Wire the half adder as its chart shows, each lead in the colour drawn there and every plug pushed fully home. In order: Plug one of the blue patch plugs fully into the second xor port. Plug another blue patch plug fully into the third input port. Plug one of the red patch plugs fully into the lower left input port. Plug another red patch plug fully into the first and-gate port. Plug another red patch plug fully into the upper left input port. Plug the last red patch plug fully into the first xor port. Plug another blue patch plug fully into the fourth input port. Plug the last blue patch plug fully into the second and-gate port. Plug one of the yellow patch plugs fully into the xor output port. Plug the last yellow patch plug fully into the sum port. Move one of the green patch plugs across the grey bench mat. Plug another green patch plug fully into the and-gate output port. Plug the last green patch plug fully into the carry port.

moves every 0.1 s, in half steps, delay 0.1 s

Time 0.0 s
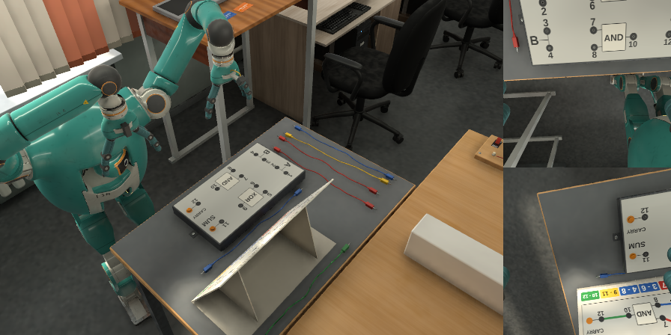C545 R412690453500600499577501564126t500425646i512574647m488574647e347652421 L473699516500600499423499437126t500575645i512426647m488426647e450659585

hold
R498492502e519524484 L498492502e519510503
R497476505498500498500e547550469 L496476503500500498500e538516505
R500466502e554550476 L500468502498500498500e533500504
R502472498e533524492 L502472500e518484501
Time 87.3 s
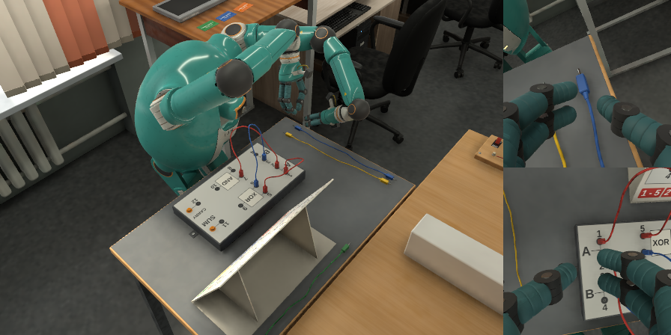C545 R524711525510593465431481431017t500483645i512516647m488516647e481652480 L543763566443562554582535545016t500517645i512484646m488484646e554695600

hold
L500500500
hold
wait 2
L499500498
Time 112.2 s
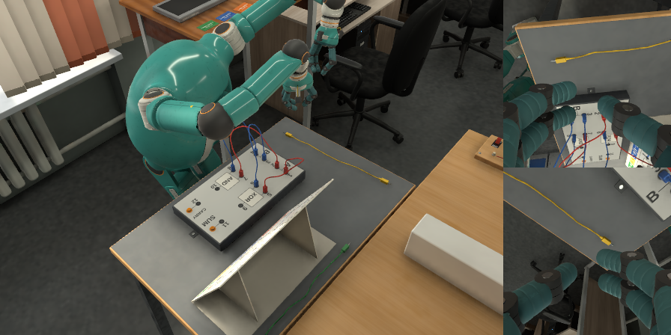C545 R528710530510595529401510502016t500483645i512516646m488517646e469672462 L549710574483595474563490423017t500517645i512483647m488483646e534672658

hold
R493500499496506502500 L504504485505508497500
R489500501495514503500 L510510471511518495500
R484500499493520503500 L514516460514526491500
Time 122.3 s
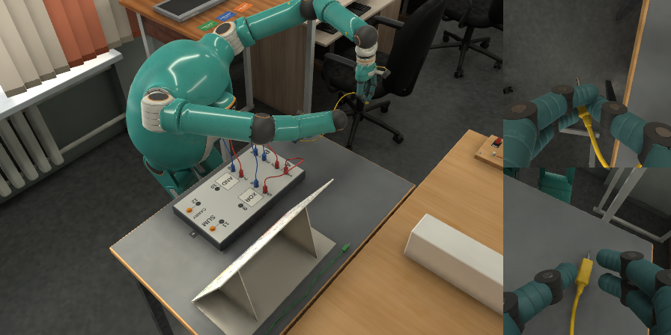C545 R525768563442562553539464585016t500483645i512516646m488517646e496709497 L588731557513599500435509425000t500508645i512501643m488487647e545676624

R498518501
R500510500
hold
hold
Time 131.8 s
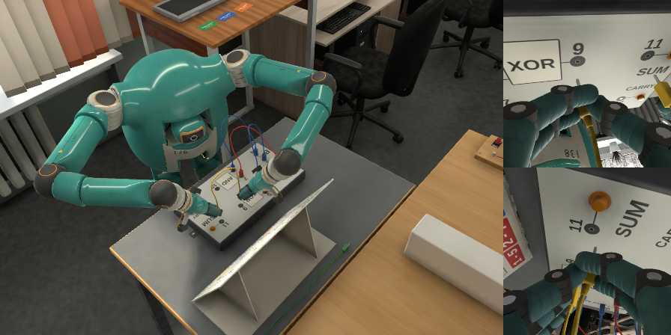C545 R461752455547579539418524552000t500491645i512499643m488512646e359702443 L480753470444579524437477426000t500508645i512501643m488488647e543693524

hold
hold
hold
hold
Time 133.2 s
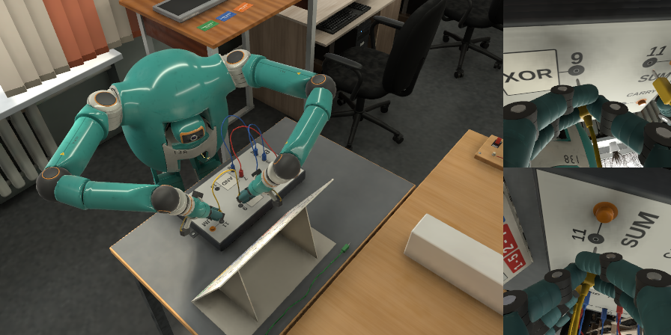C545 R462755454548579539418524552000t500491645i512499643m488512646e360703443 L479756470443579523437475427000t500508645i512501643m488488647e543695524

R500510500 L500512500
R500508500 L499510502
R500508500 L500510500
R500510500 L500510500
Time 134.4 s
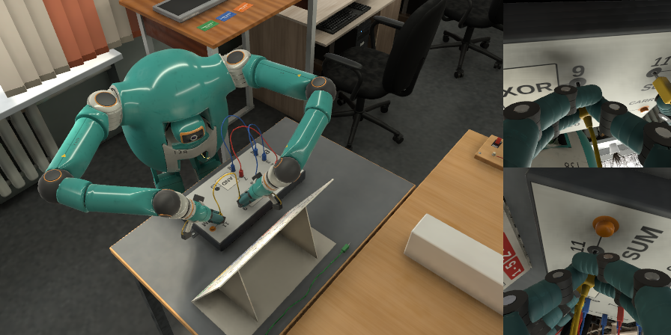C545 R462758454548579539418524552000t500492644i512496642m488511646e360705443 L479760469442579522437474427000t500507645i512503642m488488646e543697524

R500520504 L499518502
R499520502 L502518501
R497522501 L502522501
R497524501 L502524501
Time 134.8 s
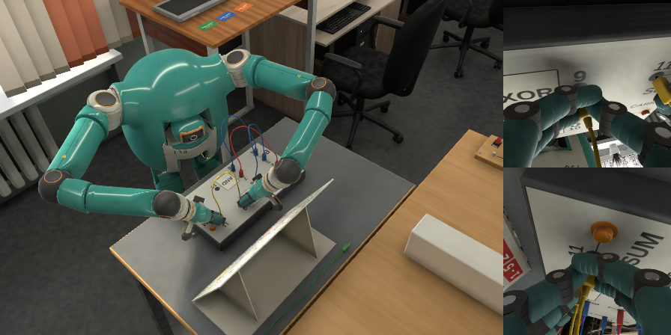C545 R462759454549578538419525552000t500492644i512496641m488511646e360706443 L479761469442579522437474427000t500507645i512503642m488488646e543698524

R499522502 L499524502
R499522502
L500520500t500473483m500525489
R500516500t500525484m500476489 L500516500
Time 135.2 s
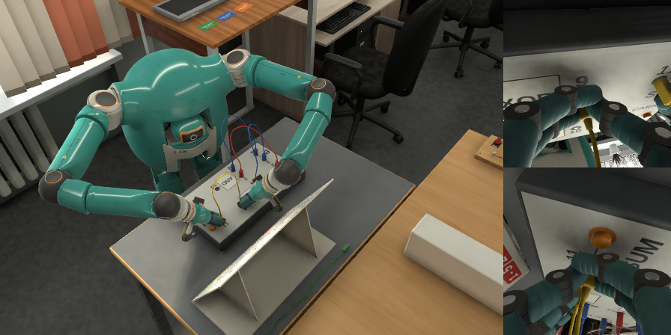C545 R462761454549578538419525552000t500492644i512496641m488511645e360707443 L479762470442579522437474427000t500507645i512504642m488488646e543699524

R500514500 L500514500
L502512501e498496499
R497514501
hold
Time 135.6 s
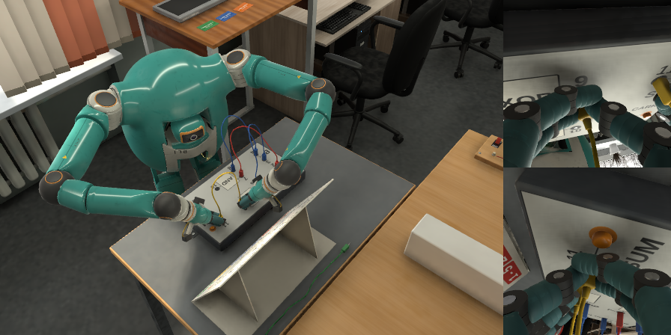C545 R462761454549578539418525552000t500493643i512496641m488512646e360707443 L479762470442579522437474427000t500507644i512503642m488488647e543698523

hold
R497508501t500513493i500495497m500487495 L501508503t500486493i500505497m500514495
R497502501t500500501i500499500m500499500 L501502503t500499500i500501500m500501500
Rt500499500i500502500m500501500 Lt500501500i500498500m500499500
Rt500498500i500503500m500503500 L500502500t500502500i500497500m500497500
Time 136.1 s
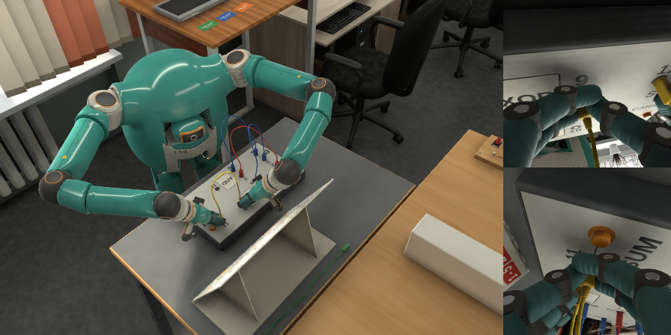C545 R462760454548579539418524552000t500491644i512497642m488512646e360707443 L479762470442579522437474427000t500508645i512503642m488487647e543698523

Rt500497499i500504500m500503500 Lt500503499i500496500m500497499
Rt500495500i500511502m500505500 Lt500506500i500489502m500494500
Rt500493501i500514504 Lt500507500i500486503m500495499
R500500500t500494501i500513504m500501500 L503498499i500487504m500498500
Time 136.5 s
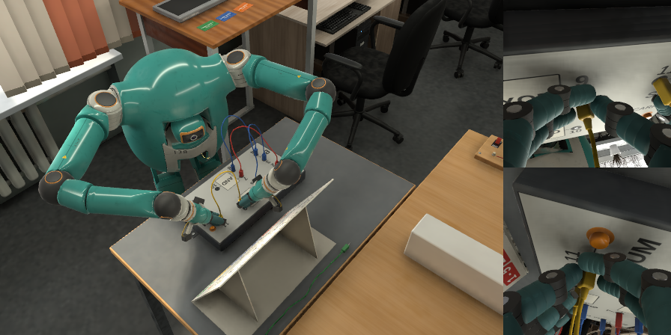C545 R462761454548579539418524552007t500486644i512504643m488517647e360707443 L479762470443579522437474427007t500513645i512496643m488482647e543698523

R495496496t500497501i500509503m500499500 L518482495499502497500i500491503m500502500
R489494490i500508503 L534458489498506495500m500503500
R484490488i500508502 L530428488496512489500t500501501i500497501
R483484490i500503501 L518406491494518484500
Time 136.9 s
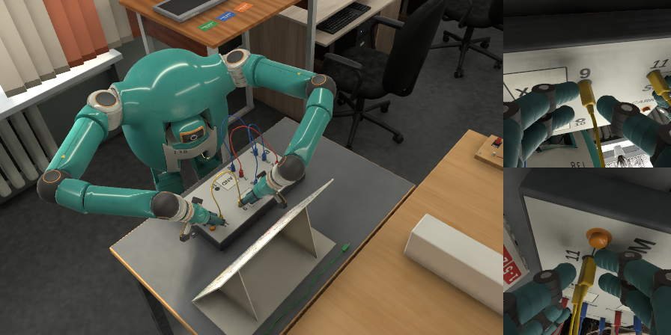C545 R461759453548579538418524552017t500482645i512515646m488517646e359706443 L484756468446581523434476429015t500517645i512485646m488482647e543695524

R486478493499498502500 L508394493492522483500
R489476495498496504500 L506394496491524482500i500499500e471430491
R493474497497496505500 L509396500490526480500
R494472499496498505500 L517398501490526480500
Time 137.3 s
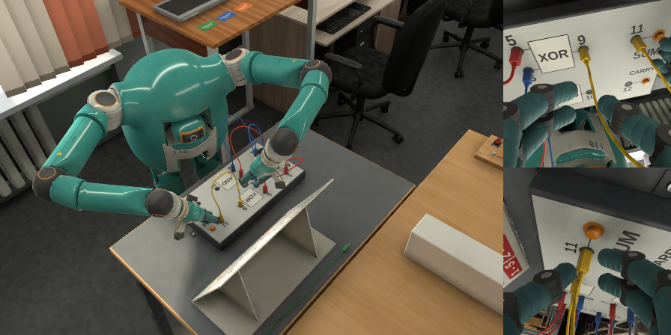C545 R457754451546580538417523550017t500482645i512517647m488517646e357704444 L487732467461589525420481443017t500518646i512484647m488483647e538682522

R494472499496498505500 L529408505487526481500
R494472499497498505500 L542420509485526480500
R496472500497496505500 L560436513484528482500
R497472501497496505500 L572450516484528483500
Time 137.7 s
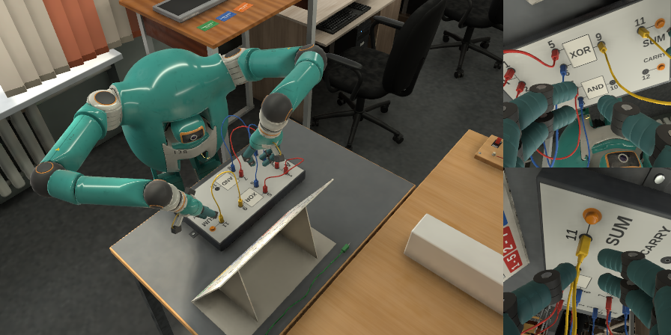C545 R456748451542583537415521548017t500482645i512517647m488516646e357699444 L495713468480596521408489463017t500518646i512484646m488483647e534670524

R497472501496498505500 L585464521484528483500e524480547
R496472500496498505500 L593476524482526482500e531484557
R496472500497496505500 L599486525481526484500e537496562
R497474501497496505500 L601496521482526487500e540510561
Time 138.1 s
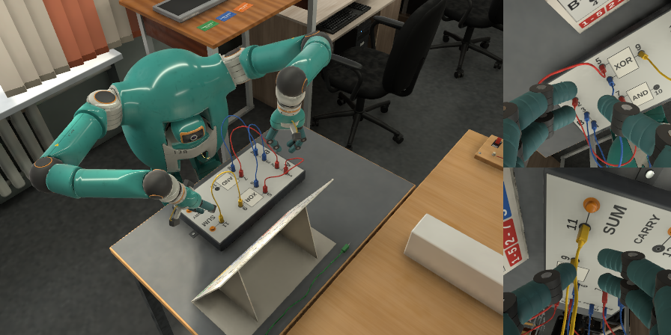C545 R455742451538585535413520546017t500482645i512517647m488516646e358695444 L515705472496599510401498483017t500518646i512484646m488483647e539665534

R497472501496496505500 L601504517481528489500e538514560
R497472501496496505500 L597512511481528489500e534518558
R496472503497498505500 L589518504480530491500e529518551
R496472503497498505500 L581522497482530491500
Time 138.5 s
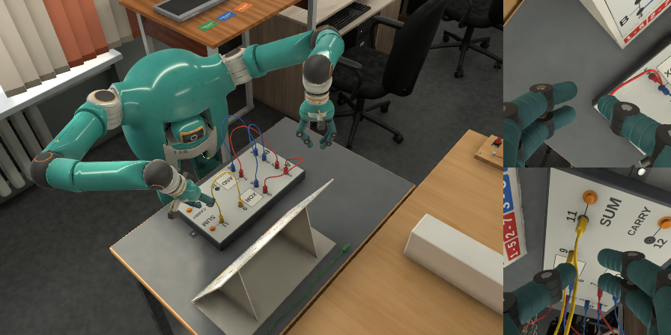C545 R454735451534588534411518543017t500482645i512517647m488516646e360691444 L537707475505600495400505505017t500517646i512484646m488483647e548668548

R497472501496496505500 L574530489481530493500
R497470501496496505500 L569536482482532496500
R497472501496498505500 L561540474482534496500
R497472501496498503500 L553544468482534496500
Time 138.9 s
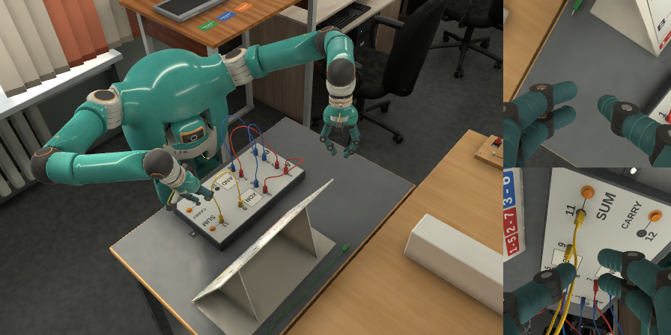C545 R453729452530590532410516540017t500482645i512517647m488516646e362688445 L553713472506598480405511528017t500517646i512484646m488483647e552673556

R496472503497496505500 L547550462483532499500
R496470503497496505500e511474505 L544556459484532501500
R497472501496496505500 L538560456484534501500
R497472501496496505500 L533564454484534501500
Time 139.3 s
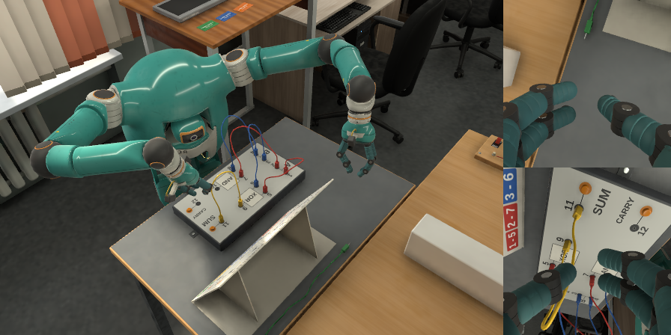C545 R452722452527592530409514538017t500482645i512517647m488516646e363683446 L563725463499594467414516549017t500517646i512484646m488483647e555680556

R497474501496498505500 L518574449486532502500
R497472501496498505500 L504582444486530502500
R496470503496496505500 L485584444488524501500
R496472503496496505500 L471582449493516501500
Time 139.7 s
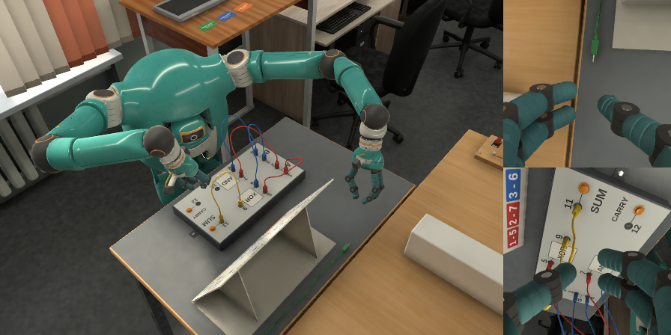C545 R452716453523594527407512535017t500482645i512517647m488516646e365679447 L566742451488591459428521566017t500517646i512484646m488483647e555690550

R497476501 L469574454496510500500e489532462
R497480501498498504500 L473564463497506501500
R497484501498498504500 L480548473
R499488502 L487536481
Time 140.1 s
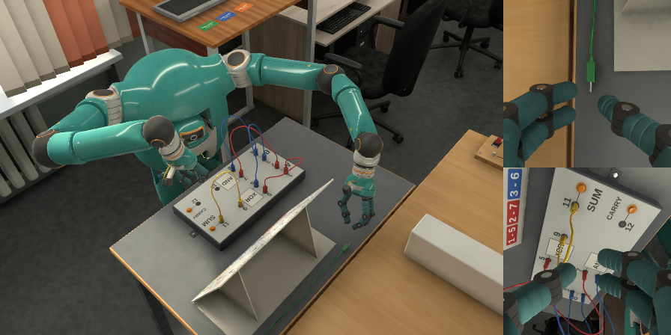C545 R451711453519595526406510533017t500482645i512517647m488516646e367676447 L559757442484589458433522571017t500517646i512484646m488483647e553698541

L495516491
L499506497
L500500500
hold
L500500500
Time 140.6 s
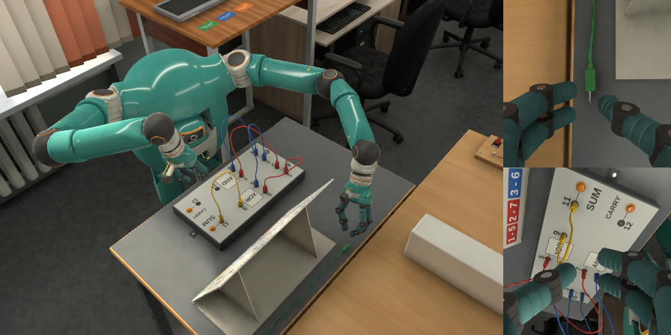C545 R451710453519595526406510533017t500482645i512517647m488516646e368675448 L558761440485589458433522571017t500517646i512484646m488483647e552700538

L495510491
L489520481500502500500
L483530474500504500500
L483532470500504500500
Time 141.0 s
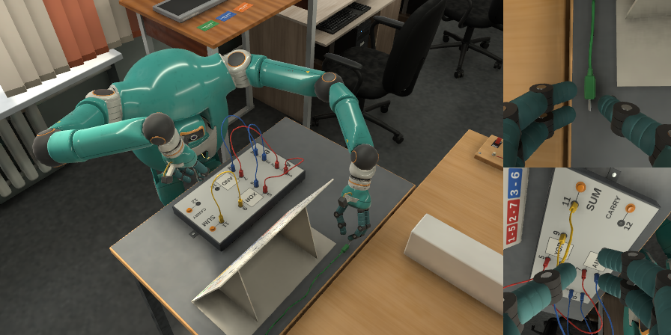C545 R451710453519595526406510533017t500482645i512517647m488516646e368675448 L556764437484589458433522571017t500517646i512484646m488483647e551702536

L487534476500504500500
L491532487
L495528496
L499520497
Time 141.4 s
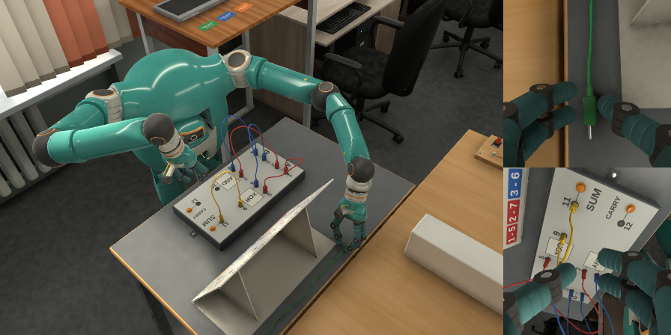C545 R451710453519595526406510533017t500482645i512517647m488516646e368675448 L554771433483589458435522573017t500517646i512484646m488483647e548706530

L501510498
L500504500
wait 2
L502504501t500495500i500504500m500504500
L501506503i500505500m500505500
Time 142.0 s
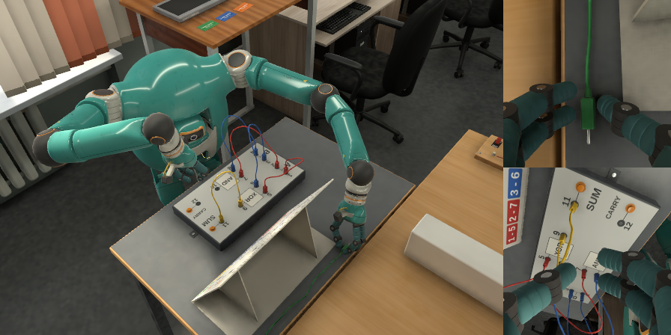C545 R451710453519595526406510533017t500482645i512517647m488516646e368675448 L554773433483589458435522573016t500517646i512484646m488483647e548708530

L502508501t500494500m500505500
Lt500494500i500505500m500505500
L503508499t500497500i500505500m500505500
Lt500500499i500505500m500500499
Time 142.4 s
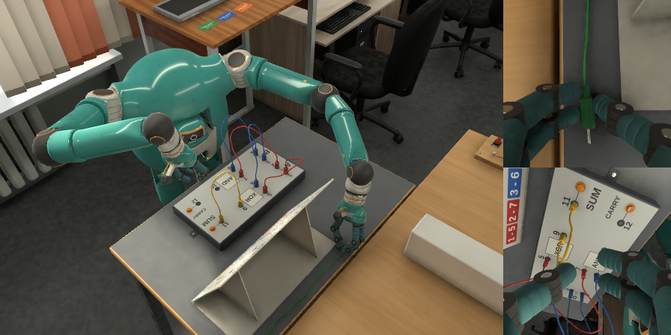C545 R451710453519595526406510533017t500482645i512517647m488516646e368675448 L553773433483589458435522573007t500513646i512489647m488487647e548708530

L503510499i500505500m500500499
Lt500493498i500503499m500506498
Lt500482492i500510494m500515494
L503506499t500472486i500517490m500523490
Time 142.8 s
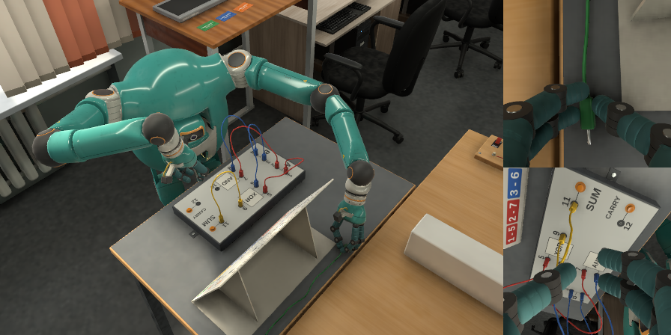C545 R451710453519595526406510533017t500482645i512517647m488516646e368675448 L553773433483589458435522573004t500512645i512494647m488487647e548708530

Lt500472483i500520489m500525488
Li500515492m500527487
L502504501t500476485i500511494
hold
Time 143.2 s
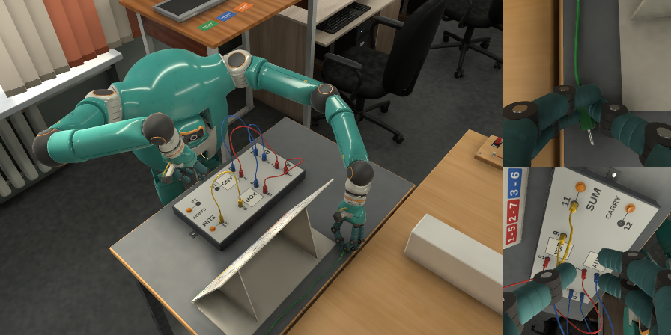C545 R451710453519595526406510533017t500482645i512517647m488516646e368675448 L554774433483589458435522573000t500507644i512503642m488488647e548708530

hold
L502500501
L502492501
L505468504t500478487i500509495m500526487
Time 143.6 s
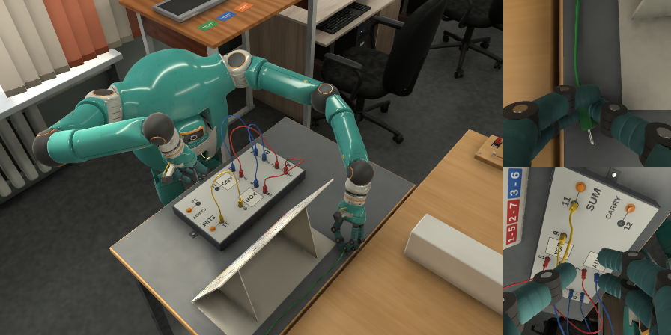C545 R451710453519595526406510533017t500482645i512517647m488516646e368675448 L554773433483589458435522573000t500507644i512502642m488487647e548708530

L508444515500498500500t500484492i500504498m500522490
L526444543498492499500t500490496i500501500m500517493
R500500500 L545460572500484500500t500491496i500499500m500516493
L555470586500482500500e537464586
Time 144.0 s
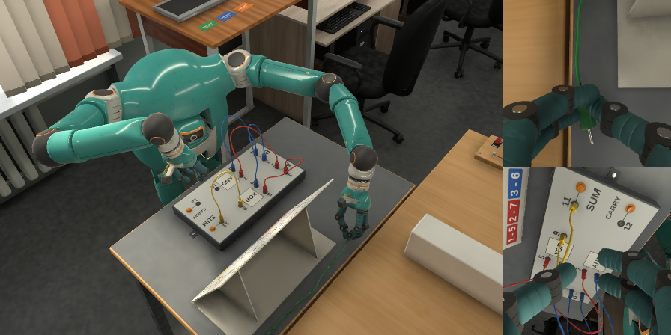C545 R451710453519595526406510533017t500482645i512517647m488516646e368675448 L558763440486589457432523570000t500508645i512501643m488487647e551703536

L556476587500482500500e529466584
L556480587501480503500
L557480585501480503500
L556484587500480500500
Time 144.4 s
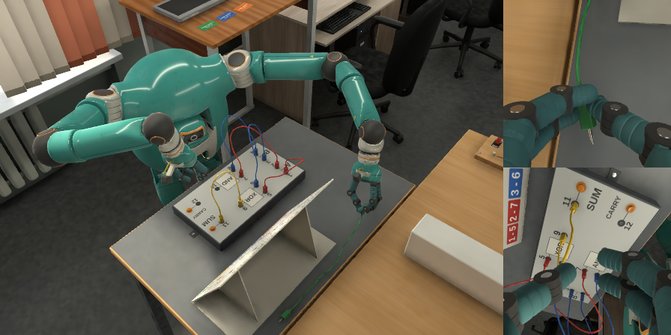C545 R451710453519595526406510533017t500482645i512517647m488516646e368675448 L571758459492589455422522558000t500508645i512500643m488487647e558695556

L556484587500480500500
L558484587502480501500
L556486587502480501500
L556486587500480500500
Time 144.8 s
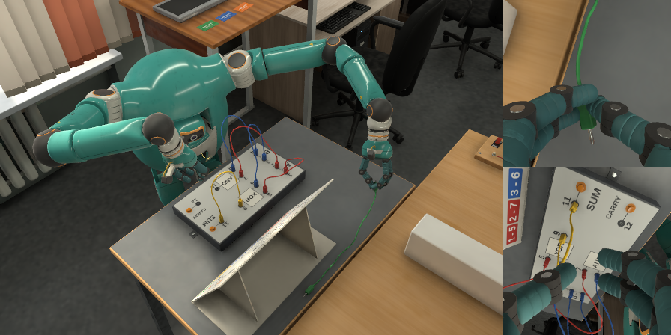C545 R451710453519595526406510533017t500482645i512517647m488516646e368675448 L584754478499589455414522545000t500508645i512500643m488487647e560691573

L556486587500480500500
L555486588500480500500
L555484588500480500500
L553484589502480501500
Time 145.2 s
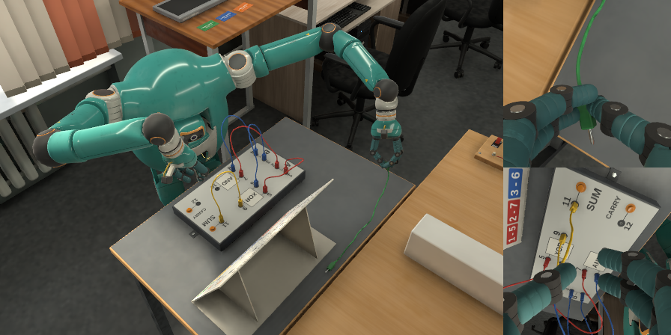C545 R451710453519595526406510533017t500482645i512517647m488516646e368675448 L597751498506589455408523531000t500508645i512500643m488487647e557687588

L550484590502480501500
L547484591500480500500
L547482593500478500500
L544480594500476500500
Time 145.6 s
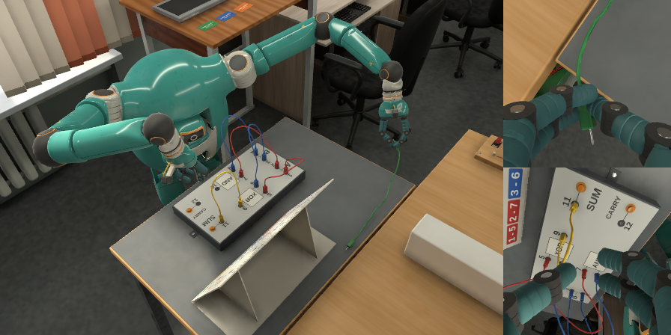C545 R451710453519595526406510533017t500482645i512517647m488516646e368675448 L608747518513589456404522517000t500508645i512500643m488487647e553682599

L537478595500476500500e473484547
L525476596500476500500e470486550
L514474597502476501500
L492470596502476501500
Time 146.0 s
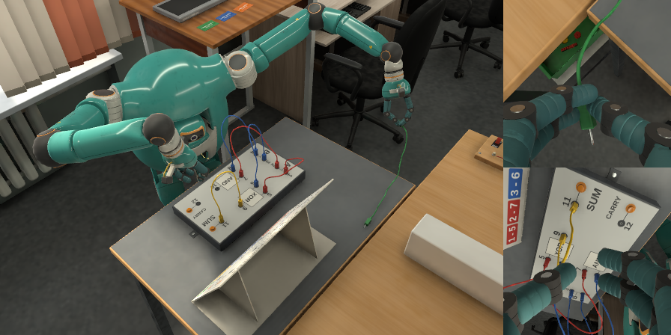C545 R451710453519595526406510533017t500482645i512517647m488516646e368675448 L616742540521589459403522498000t500508645i512500643m488487647e547678610

L471466590500476500500
L461468577500480500500
L462472562500484500500
L470480544502488501500m500517493
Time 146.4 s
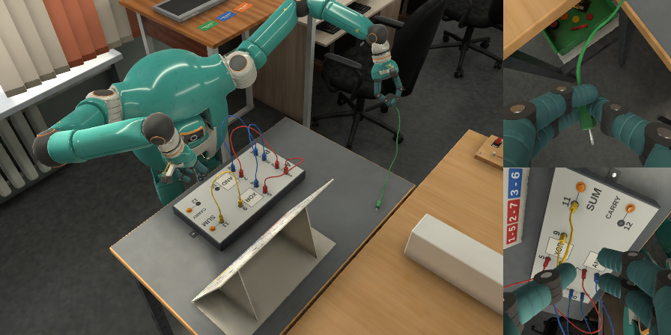C545 R451710453519595526406510533017t500482645i512517647m488516646e368675448 L610734558528589464404523482000t500508645i512500643m488487647e535672622

L479486530502492501500e473494525
L490494517e486500515
L497498505499498502500
hold
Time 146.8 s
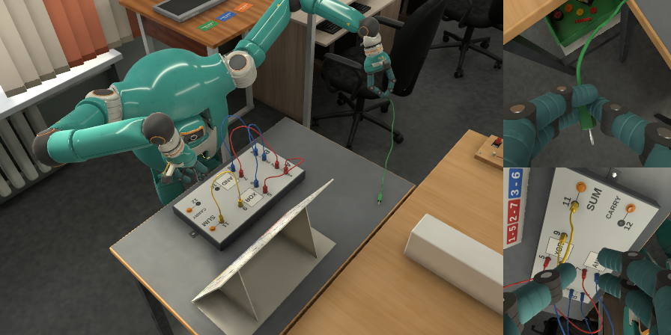C545 R451710453519595526406510533017t500482645i512517647m488516646e368675448 L606732564530589465405523477000t500508645i512500643m488488647e528669628

L501500498500500500500
L501500498
L500500496 B500500501
L500500491 B499501503
L500500487500502500500 B499501504
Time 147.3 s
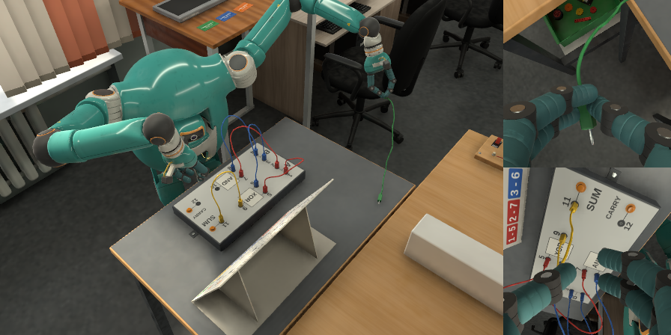C545 R451710453519595526406510533017t500482645i512517647m488516646e368675448 L606732564529589466405522477000t500508645i512500643m488488647e528669628

L500500482500504500500 B498501506
L501500476 B498501508
L499498470500504500500 B498501509
L500500464500504500500t500491496 B497502510
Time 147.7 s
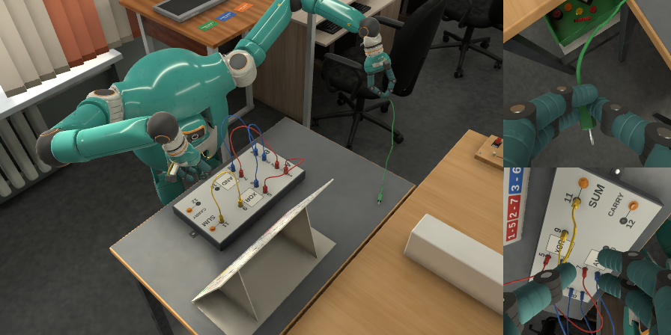C545 R453710455519595526406510531017t500482645i512517647m488516646e370675448 L606732564529589466405522477000t500508645i512500643m488488647e529669629

L500500460500504500500 B496502512
L499500459500506500500 B496502514
L498498453498506499500 B496502515
L499500447500506500500 B496503516
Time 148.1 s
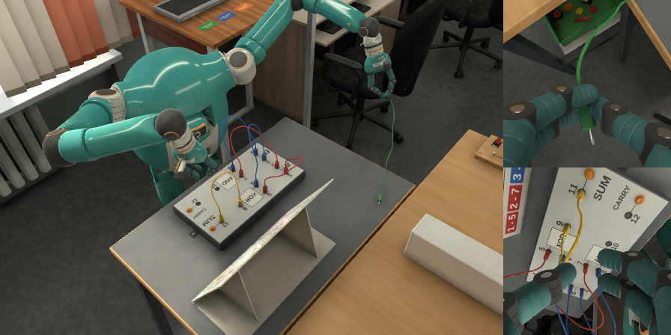C545 R457710458518595527404510528017t500482645i512517647m488516646e374675447 L606732564529589466405522477000t500508645i512500643m488488647e531670631

L500500443500508500500 B496503518
L500500440500508500500 B495503519
L497500438500508500500 B494503520
L496500434500508500500 B494503520
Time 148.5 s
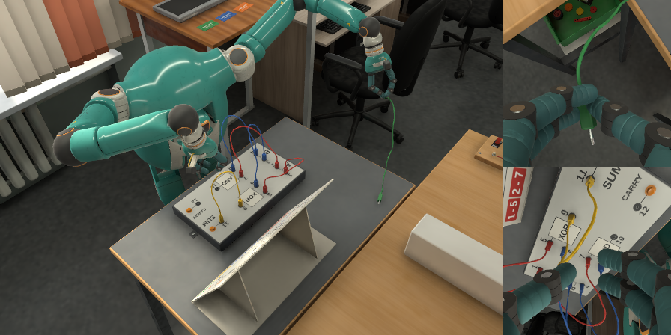C545 R463710462516595528403510522017t500482645i512517647m488516646e381675448 L607732564529589466405522477000t500508645i512500643m488488647e533672634

L498500432498508499500 B494503521
L500500428498510499500 B494503522
L499500427500510500500 B494504523
L498500427501508498500 B494504523
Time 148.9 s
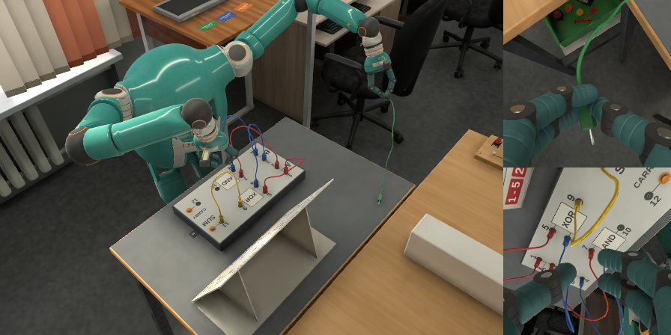C545 R470710468514595528402510516017t500482645i512517647m488516646e389675448 L606732564529589465405522477000t500508645i512500643m488488647e536675638

L497498426501508498500 B494504524
L497498425500510500500 B494503524
L497500423500510500500 B493503524
L497500422500510500500 B493504524
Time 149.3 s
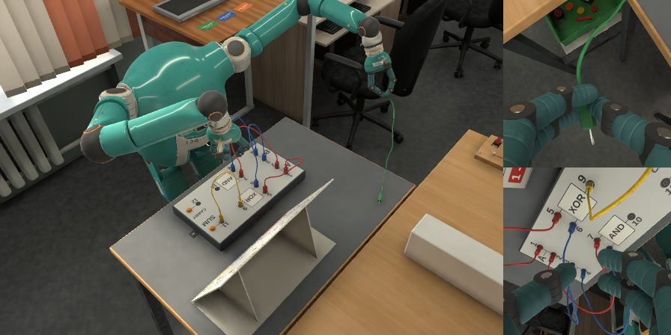C545 R477710475512595529401510509017t500482645i512517647m488516646e398675450 L606732564529589466405522477000t500508645i512500643m488488647e540681641

L497498424498510499500 B494504524
L499500426499508499500 B494504523
L500500426500508500500 B494504523
L497500428500510500500e527516449 B494503523
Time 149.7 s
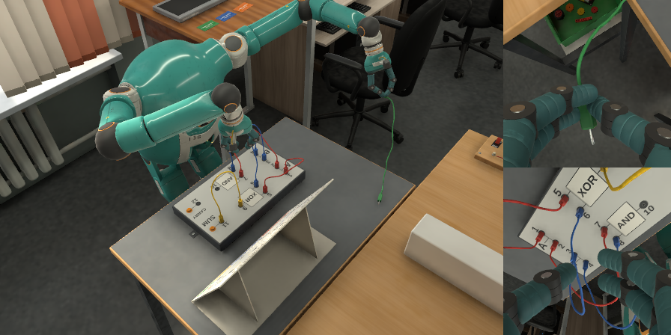C545 R483710483510595530401510501017t500482645i512517647m488516646e406675452 L606732564530589465405523477000t500508645i512500643m488488647e542687643

L498498431500510500500m500517492e524512450 B494503522
L498500432500508500500e523510449 B494503521
L499500435499508499500 B494503520
L499502439499508499500 B494503519
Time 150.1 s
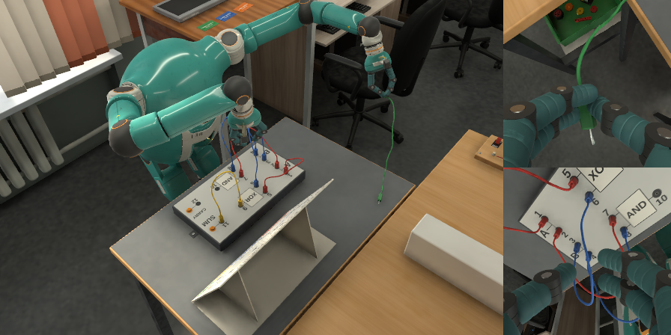C545 R489710491508595531401510495017t500482645i512517647m488516646e414675454 L606732564529589465405522477000t500509645i512500643m488488647e543690643

L498500440500506500500 B495503519
L497498444500506500500 B496503518
L499500449500506500500 B496503516
L501500453500506500500 B496502514
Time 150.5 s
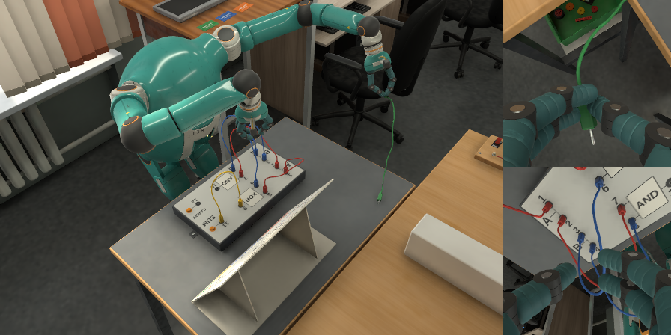C545 R493710498506595531401510489017t500482645i512517647m488516646e421675457 L606732565530589465405522477000t500509645i512500643m488488647e543692643

L498500458500506500500 B496502513
L498498461 B497502512
L500500467500504500500 B497502510
L501502474500504500500 B498501509
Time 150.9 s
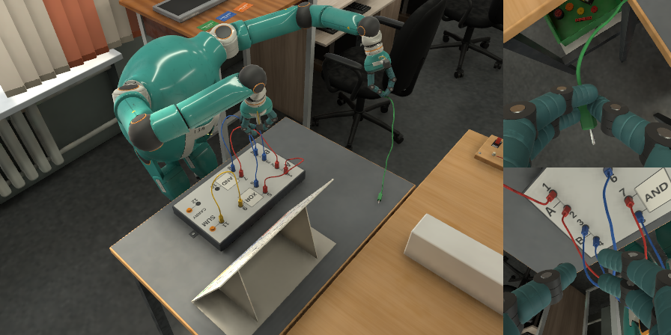C545 R496710503505595531402510485017t500482645i512517647m488516646e425675459 L606732564530589465405522476000t500509645i512500643m488488647e542693642

L499500478 B498501507
L500498483499502498500 B498501506
L499500488 B499501504
L501500494
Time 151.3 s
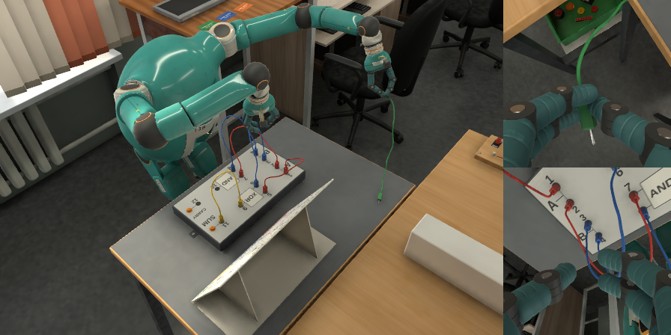C545 R497710505504595532402510483017t500482645i512517647m488516646e428675460 L606732565530589465405522476000t500509645i512500643m488488647e541694642

hold
hold
hold
hold
